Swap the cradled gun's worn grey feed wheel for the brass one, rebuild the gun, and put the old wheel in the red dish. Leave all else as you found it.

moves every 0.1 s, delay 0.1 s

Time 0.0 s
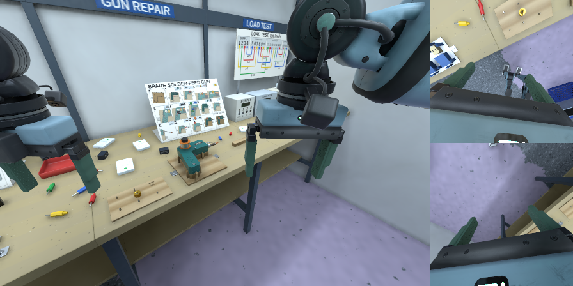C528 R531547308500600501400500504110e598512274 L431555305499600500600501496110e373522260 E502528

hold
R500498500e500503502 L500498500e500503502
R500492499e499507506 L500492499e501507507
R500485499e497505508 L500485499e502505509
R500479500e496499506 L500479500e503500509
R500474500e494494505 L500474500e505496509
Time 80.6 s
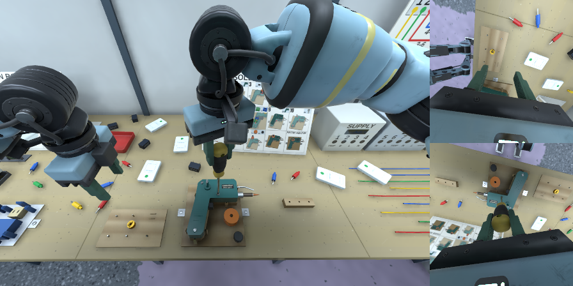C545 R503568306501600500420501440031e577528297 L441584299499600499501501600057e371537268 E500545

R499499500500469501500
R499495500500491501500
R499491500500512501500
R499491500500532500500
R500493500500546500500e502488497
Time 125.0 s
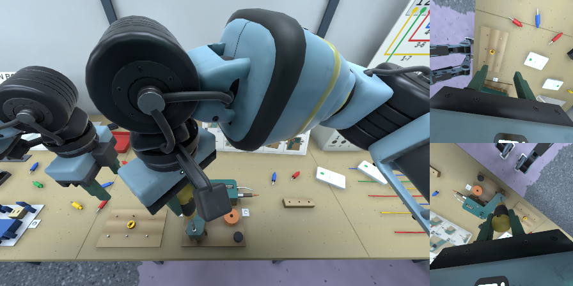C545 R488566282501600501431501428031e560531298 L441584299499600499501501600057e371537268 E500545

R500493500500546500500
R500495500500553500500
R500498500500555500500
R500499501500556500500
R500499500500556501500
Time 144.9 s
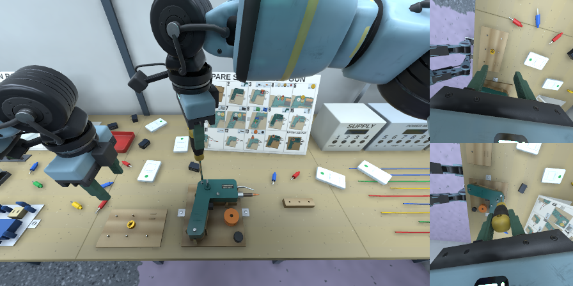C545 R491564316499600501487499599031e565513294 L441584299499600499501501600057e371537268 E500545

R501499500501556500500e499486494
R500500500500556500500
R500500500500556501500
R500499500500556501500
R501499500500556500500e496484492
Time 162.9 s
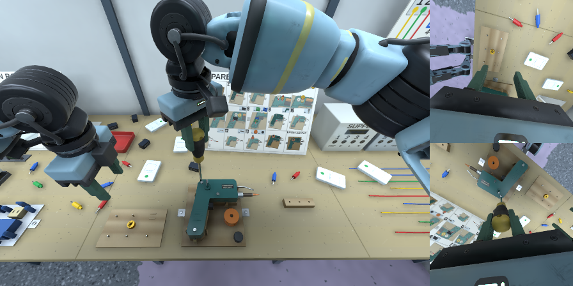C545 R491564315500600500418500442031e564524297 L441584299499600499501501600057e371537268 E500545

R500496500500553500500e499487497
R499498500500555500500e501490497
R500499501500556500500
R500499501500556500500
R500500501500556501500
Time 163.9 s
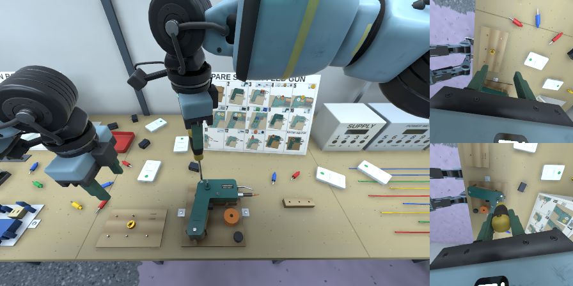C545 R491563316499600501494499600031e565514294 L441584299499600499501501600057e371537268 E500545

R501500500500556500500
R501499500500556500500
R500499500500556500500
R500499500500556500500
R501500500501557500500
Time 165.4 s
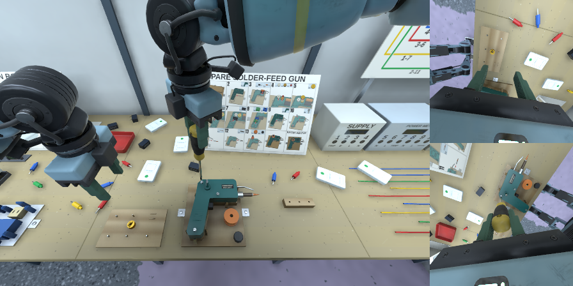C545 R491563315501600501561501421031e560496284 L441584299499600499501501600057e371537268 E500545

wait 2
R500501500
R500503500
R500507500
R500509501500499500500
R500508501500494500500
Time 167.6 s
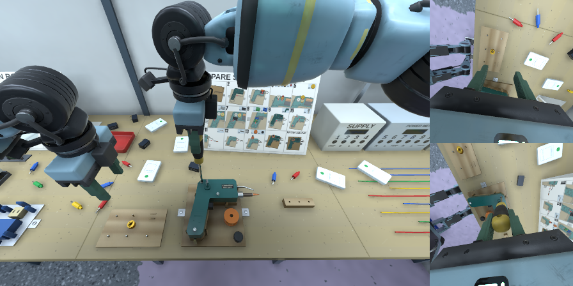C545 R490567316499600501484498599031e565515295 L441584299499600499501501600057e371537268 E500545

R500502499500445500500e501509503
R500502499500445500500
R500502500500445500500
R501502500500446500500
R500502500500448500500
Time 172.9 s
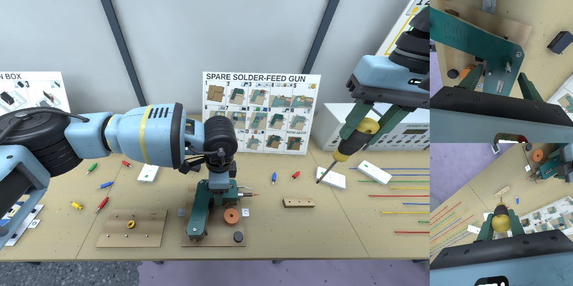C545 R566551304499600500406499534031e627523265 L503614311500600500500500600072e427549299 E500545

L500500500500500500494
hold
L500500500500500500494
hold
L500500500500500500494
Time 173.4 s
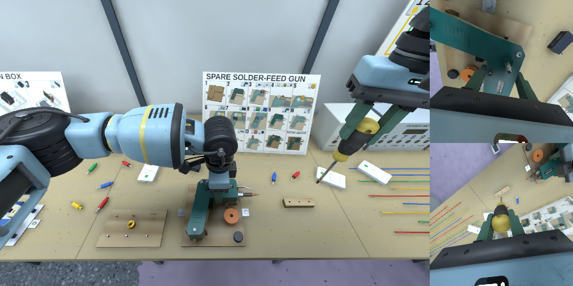C545 R566551304499600500406499534031e627523265 L503614311500600500500500600062e427549299 E500545

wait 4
L500499500
L500498500
L500496500
L500494500
L500491500
L500489500
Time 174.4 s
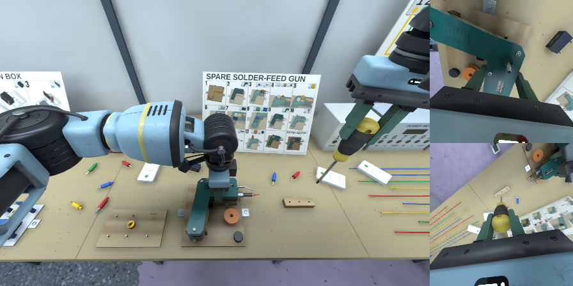C545 R566551304499600500406499534031e627523265 L503611311500600500500500600062e427547299 E500545

L500488500
L500489500
L500492500
L500496500
L500498500
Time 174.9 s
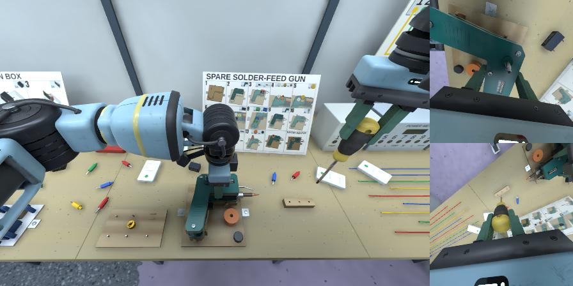C545 R566551304499600500406499534031e627523265 L503606311500600500500500600062e427545299 E500545

hold
hold
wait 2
L501496502500492500500
L504491506500482500500
L509488512500468500500
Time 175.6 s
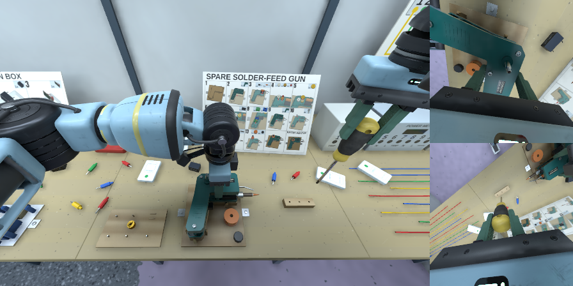C545 R566551304499600500406499534031e627523265 L503605312500600500491500600062e428544300 E500545

L513489518500456500500e518491502
L517492524500450500500
L519497527501449500500
L519499528501448500500
L519500529501447500500
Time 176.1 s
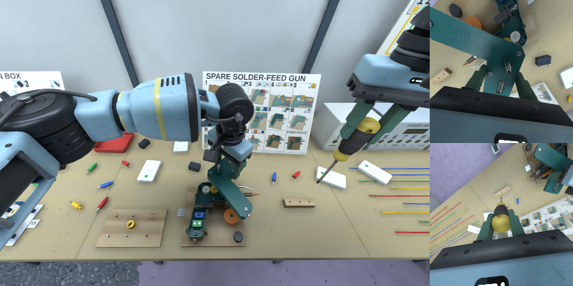C545 R566551304499600500406499534031e627523265 L512601323499600499418500557062e440542300 E500545

L519501528501447500500
L518504526501448500500
L515512523501450500500
L512521518501454500500
L508528512501467500500
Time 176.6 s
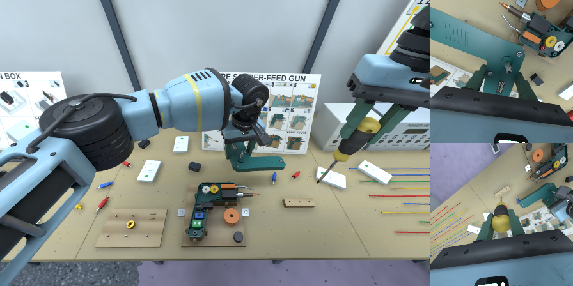C545 R566551304499600500406499534031e627523265 L521604337499600499407499463062e457545298 E500545

L504531506501481500500
L501532503500491499500
L500529501
L500523500
L500515500
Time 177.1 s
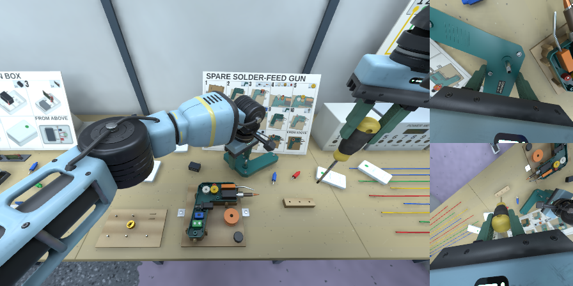C545 R566551304499600500406499534031e627523265 L523621340500600499420499440062e461554296 E500545

L499509500
L499505500501500500516
hold
L500501500
hold
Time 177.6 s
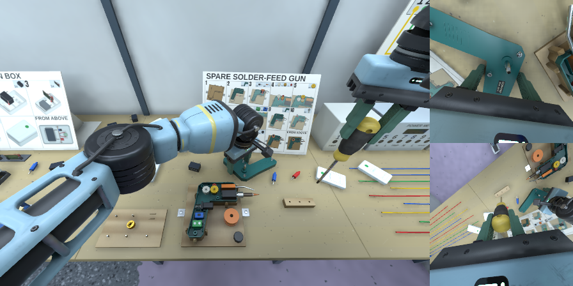C545 R566551304499600500406499534031e627523265 L523624340500600500420500440078e461555296 E500545

hold
hold
L500495499
L500489499
L500480500
L501473500
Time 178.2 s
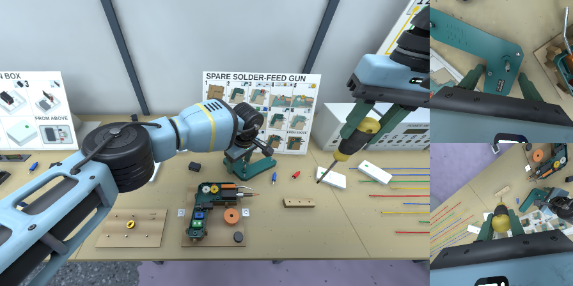C545 R566551304499600500406499534031e627523265 L523621340500600500420500440078e460553296 E500545

L501471500
L500471500499500500494
L499473498499503500500
L497477496500507501494
L493484491500518501500
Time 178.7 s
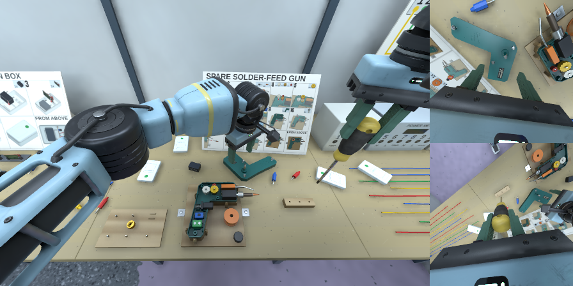C545 R566551304499600500406499534031e627523265 L523606339500600500418500443066e458544297 E500545

L489490485499530500494
L485495481499540500500
L483499478500546500494
L482500476500549500500
L482500476499549500494
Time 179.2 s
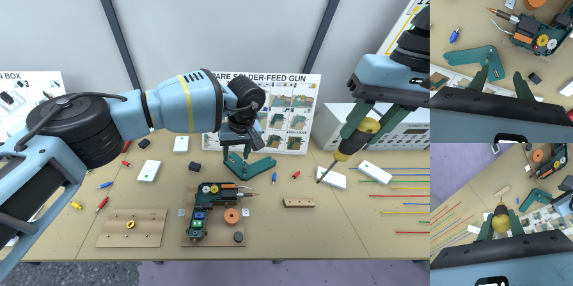C545 R566551304499600500406499534031e627523265 L515602330499600500400499508054e443543300 E500545

L482500477499548500500
L482500477499549500494e477497500
L482501477499549501500
L483502478499548501494
L485505480499545500500
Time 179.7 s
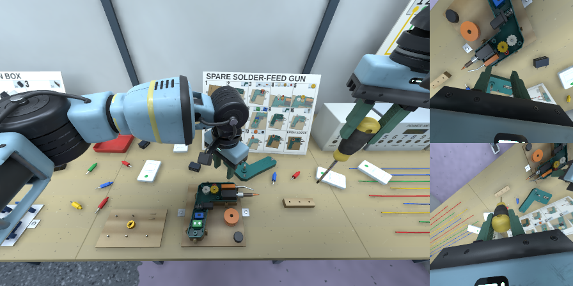C545 R566551304499600500406499534031e627523265 L505602317499600500447499585036e429542300 E500545

L488508484499540500497
L492508490499529500500
L496506495500517500500
L498504498500507500500
hold
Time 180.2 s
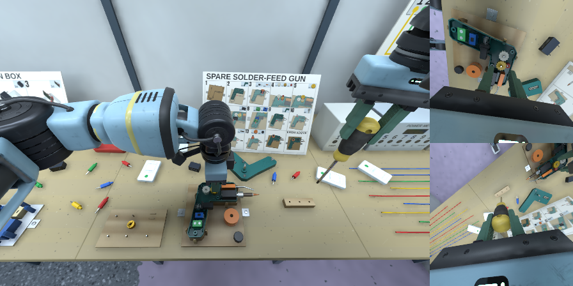C545 R566551304499600500406499534031e627523265 L500605311499600500501500600033e424544299 E500545

hold
L500499500500500500500
hold
hold
hold
L500503501
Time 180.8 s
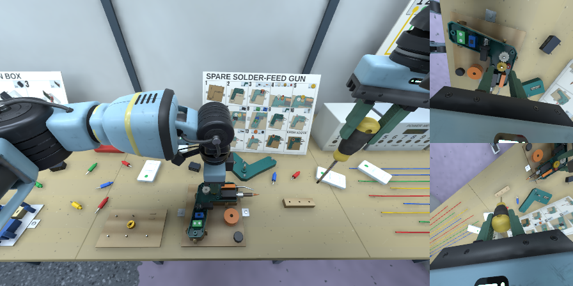C545 R566551304499600500406499534031e627523265 L500605310499600500501500600033e424544299 E500545

L500506501
L500509500
L500512500
L500514500500499500500
L500513500
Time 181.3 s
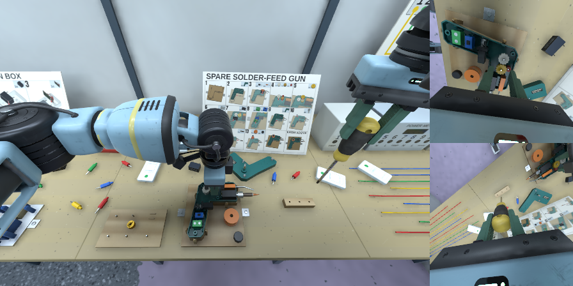C545 R566551304499600500406499534031e627523265 L500611311499600500500500600033e425547299 E500545

L500510500
L500506500
hold
hold
L500500500500500500497
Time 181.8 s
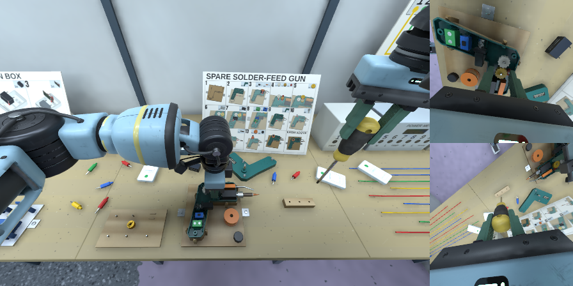C545 R566551304499600500406499534031e627523265 L500614311499600500500500600033e425549299 E500545

hold
L500500500500500500497
hold
L500500500500500500497
hold
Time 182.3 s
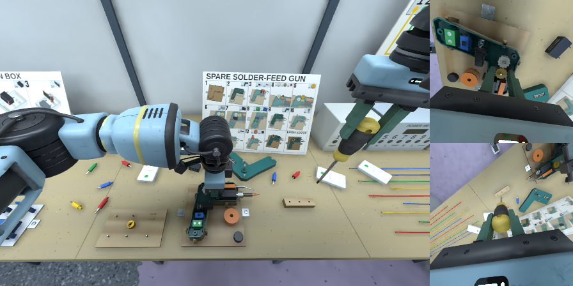C545 R566551304499600500406499534031e627523265 L500614311499600500500500600025e425549299 E500545

L500500500500500500497
hold
L500500500500500500497
hold
L500500500500500500497
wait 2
L500499500
L500497500
L500493500
L500491500
L500489500e500491500
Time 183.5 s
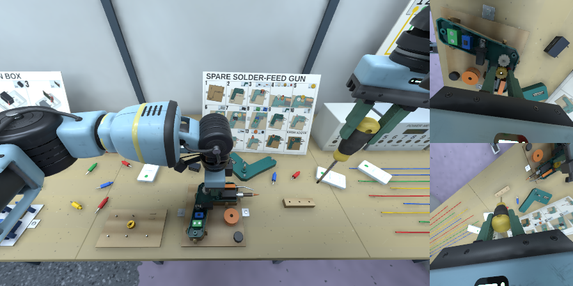C545 R566551304499600500406499534031e627523265 L500611311499600500500500600024e425548299 E500545

L500489499e500490500
L501489493
L501491484
L502494468
L503499454
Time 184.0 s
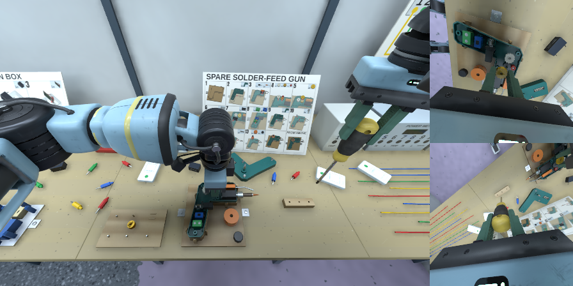C545 R566552304499600500406499534031e627523265 L501606303499600500500500600024e424544299 E500545

L503507451
L502515456
L501525470
L501531484
L500529494
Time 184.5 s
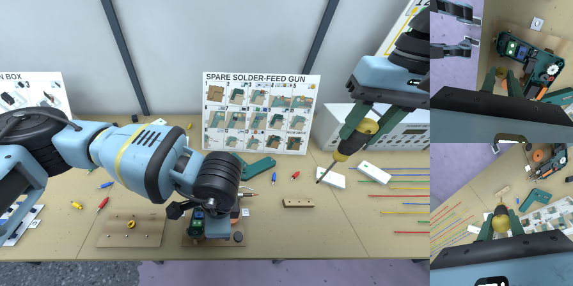C545 R566552304499600500406499534031e627523265 L502616284500600500500500600024e427551299 E500545

L500523499
L500514500
L500507500500500500510
hold
hold
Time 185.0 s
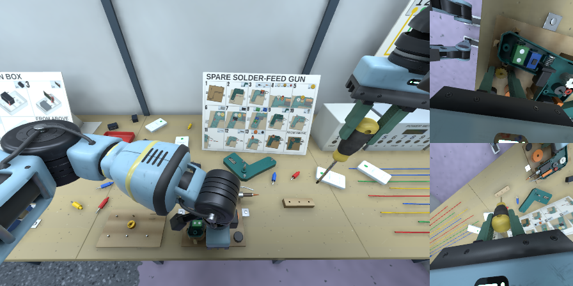C545 R566551304499600500406499534031e627523265 L502623283500600500500500600034e427555299 E500545

L500500500
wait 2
L500497500e501494501
L500493500
L500487500
L500481500500501500497
L500476502500503500500
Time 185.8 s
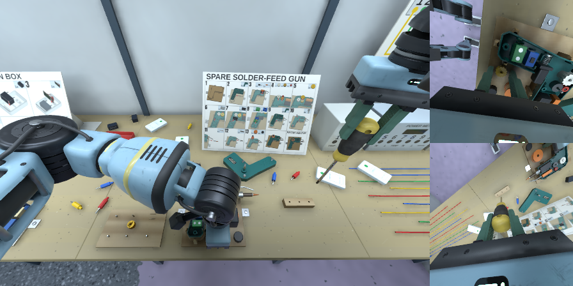C545 R566551304499600500406499534031e627523265 L502619283500600500500500600032e427551299 E500545

L500473505500507501497
L500476517500519500500
L500481529499530500497
L499490538499536500500
L499497543500539500497
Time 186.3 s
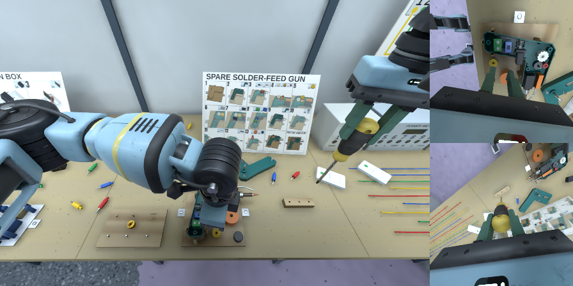C545 R566551304499600500406499534031e627523265 L502607293499600500534501594025e425544299 E500545

L499504539500536500500
L499509532500529500497
L500511520500519500500
L500509509500509500497
L500505502
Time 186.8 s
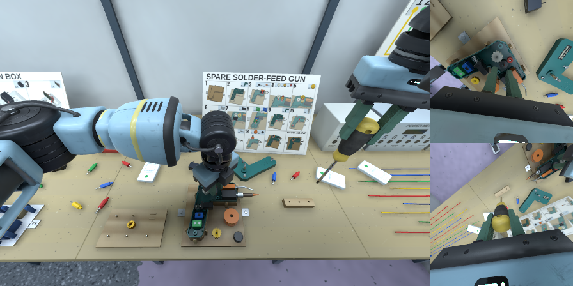C545 R566551304499600500406499534031e627523265 L501610309499600499577501564016e426547299 E500545

L500502500
hold
hold
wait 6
L500501500
L500503500
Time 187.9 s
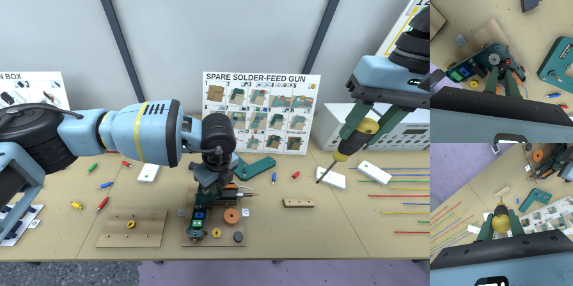C545 R566551304499600500406499534031e627523265 L501611310499600499577501564016e426547299 E500545

L499504500
L500505500
L500505499
L500504499
L500503500500500500508
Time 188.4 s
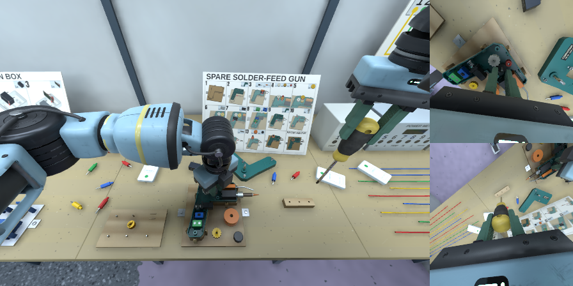C545 R566551304499600500406499534031e627523265 L501614309499600499577501564016e426548299 E500545

hold
hold
hold
hold
L500501500
L500502500
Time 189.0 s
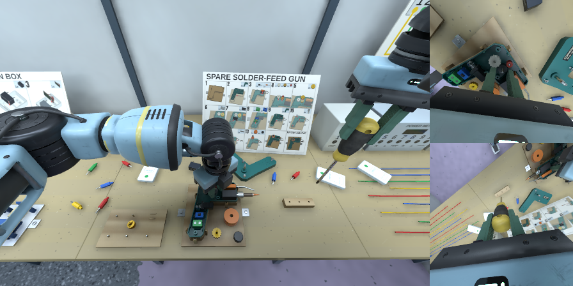C545 R566551304499600500406499534031e627523265 L501614309499600499577501564024e426549299 E500545

L500503500
L500504501
L500504501
hold
L501502501
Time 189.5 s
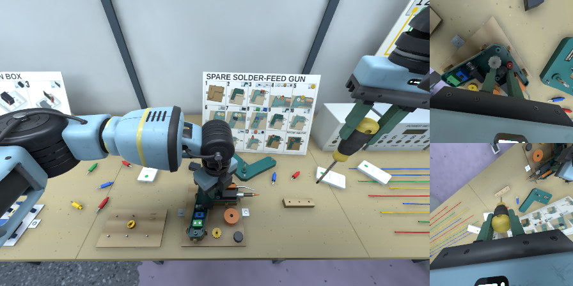C545 R566551304499600500406499534031e627523265 L501616309499600499577501564024e426549299 E500545

L501501500500500500497e500498500
L500501500e500497500
L500501500500500500497
hold
L500501500500500500497
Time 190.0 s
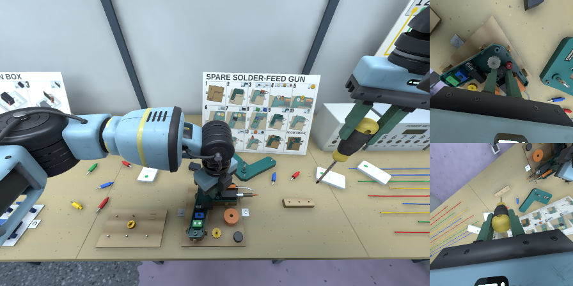C545 R566552304499600500406499534031e627523265 L501616310499600500577501564018e426549299 E500545

hold
L500501500500500500497
hold
L500501500500500500497
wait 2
L500500500
L500499500
L500497500
L500494500
L500492500
L500490500
L500489500
